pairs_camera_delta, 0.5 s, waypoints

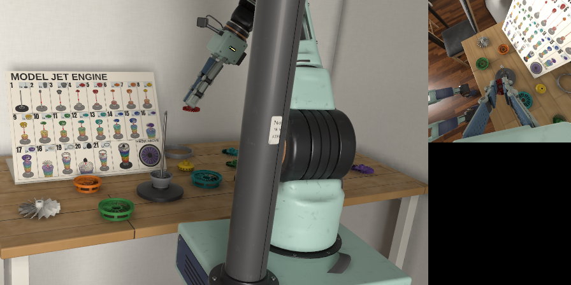R -54 -112 1272, -56 82 12, -26 -31 91, 16. Base. Camera 1300, 10 -95 -30

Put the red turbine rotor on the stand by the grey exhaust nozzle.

position x=-59 y=-25 z=-6 rotation rx=+0.2 ry=-3.6 rz=-0.9 grip=-16
